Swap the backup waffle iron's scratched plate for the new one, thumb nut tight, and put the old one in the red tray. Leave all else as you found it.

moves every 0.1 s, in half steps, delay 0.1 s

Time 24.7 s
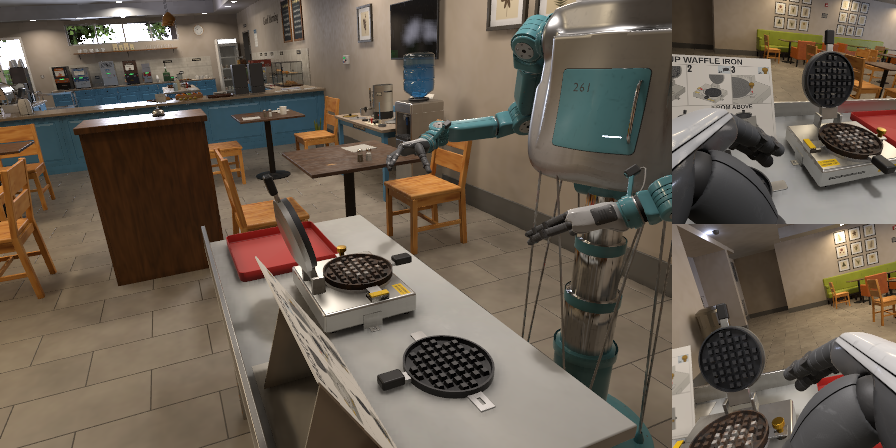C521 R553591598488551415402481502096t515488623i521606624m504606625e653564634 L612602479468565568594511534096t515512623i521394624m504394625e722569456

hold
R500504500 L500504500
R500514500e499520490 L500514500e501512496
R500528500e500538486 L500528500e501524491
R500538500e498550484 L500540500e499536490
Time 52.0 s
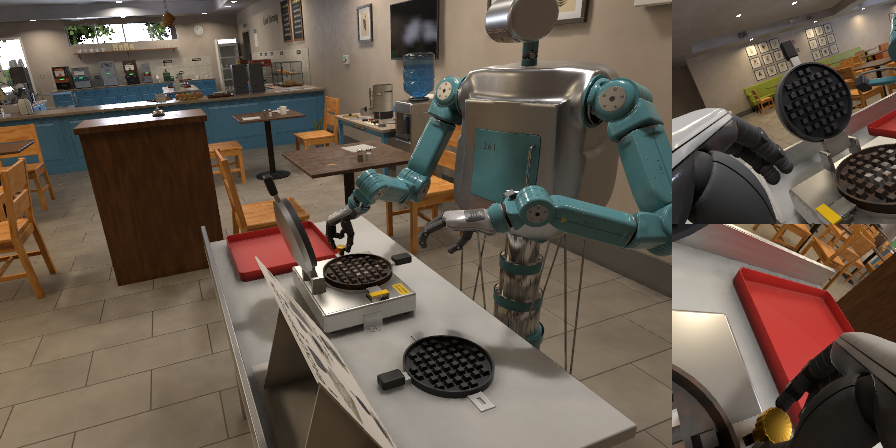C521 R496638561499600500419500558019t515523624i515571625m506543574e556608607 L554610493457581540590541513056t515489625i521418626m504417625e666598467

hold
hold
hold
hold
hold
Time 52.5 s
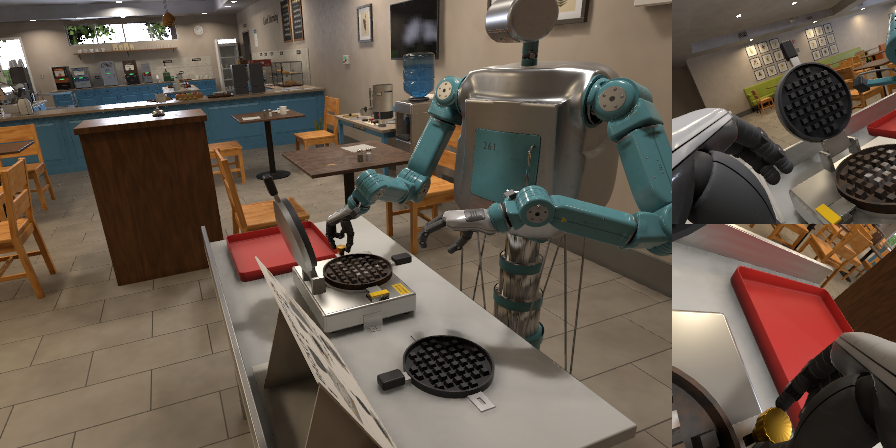C521 R496638561500600500419500559019t515523624i515571625m506543574e556607606 L554610493457581540590541513056t515489625i521418626m504417625e666598467

R501502498500498500500t500503500i500497500
R500500500500496500500t500505500i500496500
R502500501500494500500i500496500
R502500501500494500500t500501500i500496500
R500500500500494500500i500500501
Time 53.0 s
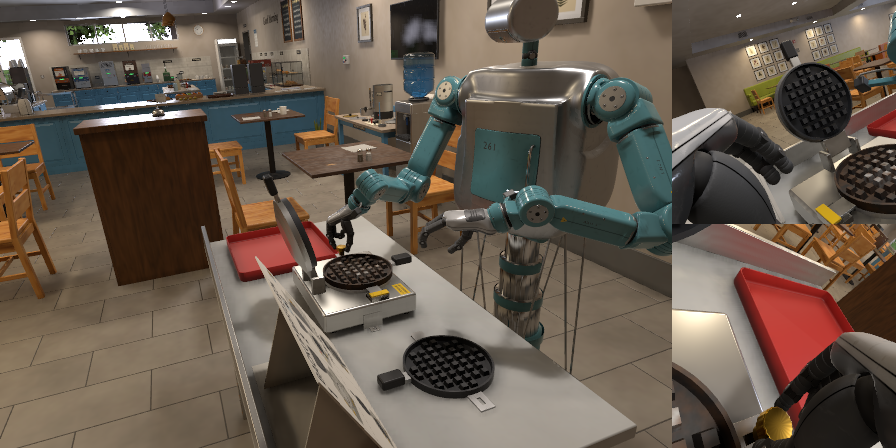C521 R497638561500600500417500556015t515526625i515568625m506543574e556608607 L554610493457581540590541513056t515489625i521418626m504417625e666598467

R500500500500486500500t500506499i501494499
R499500502500448500500t501512497i502489497m500500497
R499500502500410500500t501516496i502484495e488492598
R499500502500392500500i502486496m500500497
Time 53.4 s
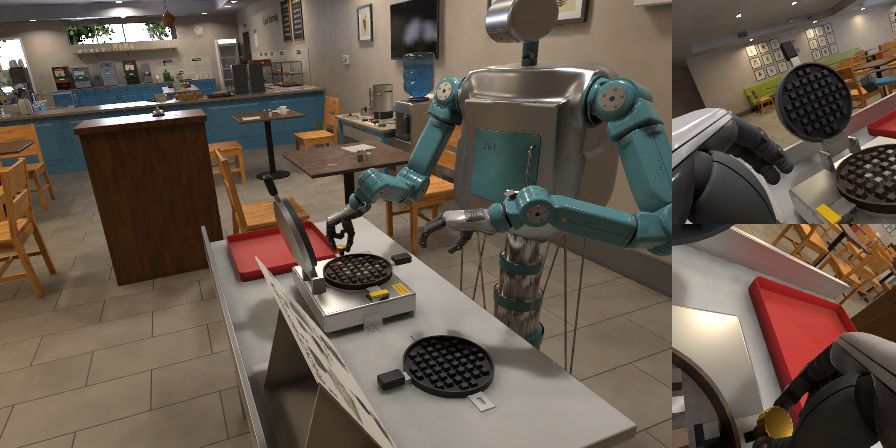C521 R497638561500600500409500540013t516527624i516567625m506543573e556608612 L554610493457581540590541513056t515489625i521418626m504417625e666598467

R499500502500386500500t500516496i502486496m500500497
R500500500500386500500m500500497
R500500500498386499500m500500497
R499500502498388499500m500500497
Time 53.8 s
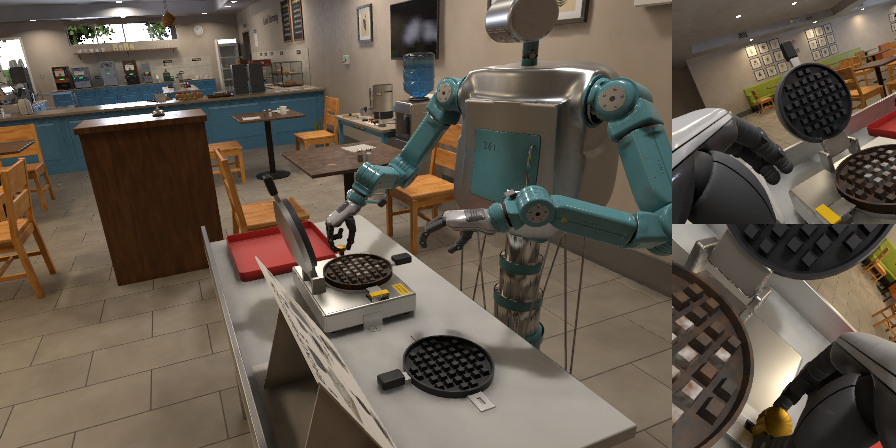C521 R497638561500600501408500461012t516527624i516566625m507544569e551601636 L554610493457581540590542513056t515489625i521418626m504417625e666598467

R499500502498392499500
R498500499498396499500m500500497e438426521
R497502501498400499500e436428498
R496502502498402499500
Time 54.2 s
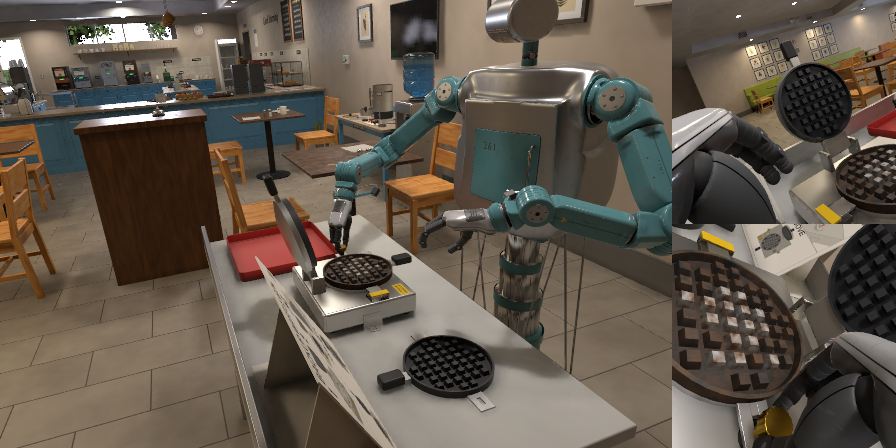C521 R497638561500600501464501407012t516527624i516566625m507544566e539586646 L554610493457581540590542513056t515489625i521418626m504417625e666598467

R494500501498400499500m500501498
R496500499499394497500
R497500498499390497500
R497500498498388499500
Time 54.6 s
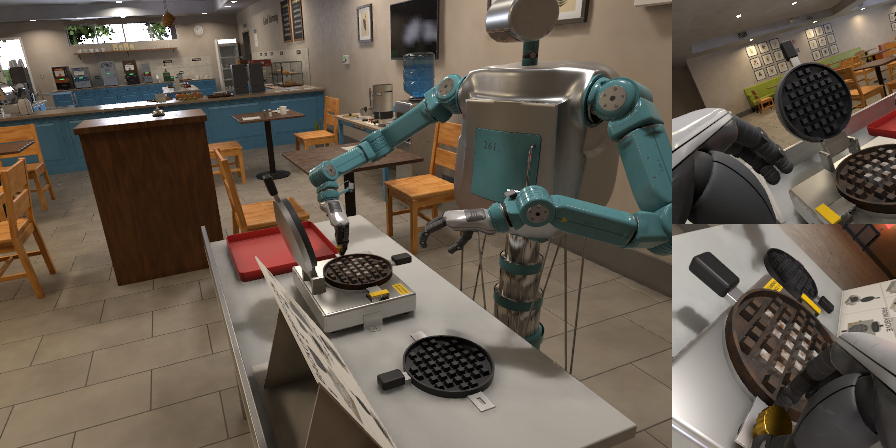C521 R497638562500600501536501407012t517528624i516566625m507544563e530581636 L554610493457581540590542513056t515489625i521418626m504417625e666598467

R499500497500386500500
R499500497500386500500
R499500497500386500500
R499500497502406501500
